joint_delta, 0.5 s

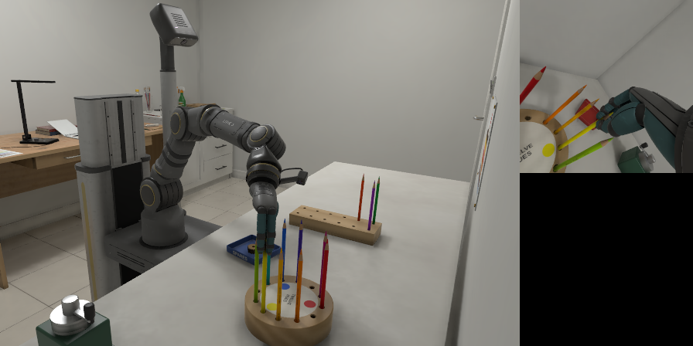R joints 2 25 -17 72 -39 50 62, 585 -236 950, 13 -26 -96, 47 -83 29, 0, tips 12 34 104, 20 46 105, 5 45 105. Torso joints 356. Base. Camera 891 -728 1252, -52 80 -28, 83 55 3

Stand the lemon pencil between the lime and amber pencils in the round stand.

R498504495516493484515500t501502499i499498499m500500499 B500500500
